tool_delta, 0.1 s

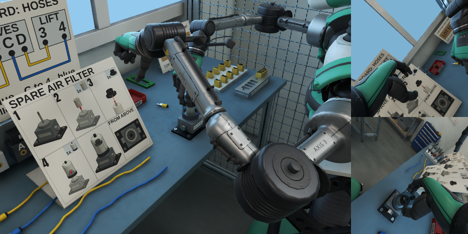R 42 504 845, 0 100 2, -47 1 -88, 46, tips 14 16 124, 24 77 126, 6 77 125, -10 40 63, -21 39 57. L -112 336 717, -31 90 29, 39 40 -83, 50, tips 15 -14 125, 23 -79 126, 6 -79 125, -10 -40 66, -21 -39 59. Base. Camera 627, -1 56 83, 100 1 0

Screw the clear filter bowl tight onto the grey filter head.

R500500499499501552485t502520497i498488498m500488497r500500497l501500498 L500500500500500500499t500500500i500500500m500501500r500500500l500500500 B500500500
